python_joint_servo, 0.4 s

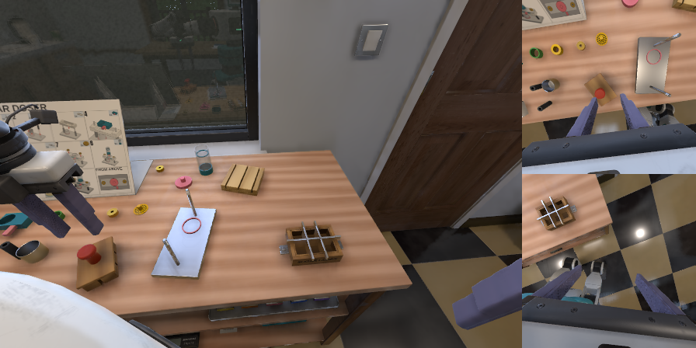R joints -17 135 40 130 -47 74 -123, 304 -214 233, 0 0 -100, 0 -100 0, 128. L joints 101 117 -82 133 100 -106 47, 210 458 156, 1 -2 -100, 49 -87 2, 54. Torso joints 321. Base. Head 24 41. Camera 147 35 499, 69 31 -66, 41 -91 0
right.servo_j([-0.298, 2.355, 0.702, 2.269, -0.823, 1.294, -2.152])
right.gripper.move(0.128)
left.servo_j([1.771, 2.040, -1.429, 2.320, 1.740, -1.857, 0.816])
left.gripper.move(0.054)
torso.move(0.321)
base.move(0.000, 0.000, 0.000)
head.move(0.426, 0.715)

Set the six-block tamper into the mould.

right.servo_j([-0.298, 2.356, 0.702, 2.270, -0.824, 1.293, -2.151])
left.servo_j([1.622, 2.143, -1.453, 2.302, 1.663, -1.709, 0.680])
